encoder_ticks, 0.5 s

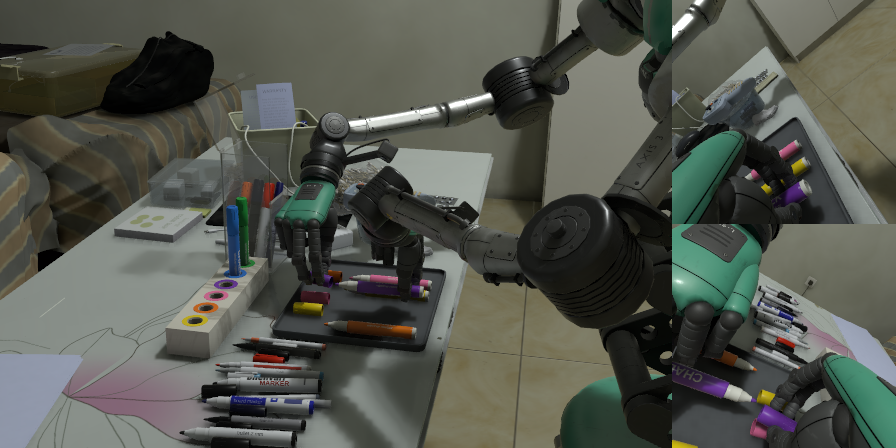R joints 65 29 -49 75 87 -60 -54, 604 -50 499, -9 20 -98, 27 95 17, 12, tips 15 35 124, 24 61 125, 6 62 125, -10 43 56, -22 42 51. L joints 62 34 -63 99 82 -55 -53, 473 -23 499, -2 -16 -99, 9 98 -16, 11, tips 15 -34 124, 24 -60 125, 6 -60 125, -10 -42 57, -22 -42 51. Torso joints 36. Base. Camera 415 1120 1016, 13 -93 -35, -99 -14 0
2789,2374,1487,2897,3043,1364,1434,12,15,35,124,24,61,125,6,62,125,-10,43,56,-22,42,51,2752,2438,1330,3174,2978,1425,1448,11,15,-34,124,24,-60,125,6,-60,125,-10,-42,57,-22,-42,51,36,0,0,2048

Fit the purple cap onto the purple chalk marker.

2787,2368,1486,2898,3043,1364,1438,0,17,51,118,23,54,122,6,55,122,-11,43,56,-21,42,51,2749,2436,1332,3170,2982,1428,1443,0,16,-50,119,23,-51,122,5,-52,122,-10,-44,56,-21,-41,52,36,0,0,2048
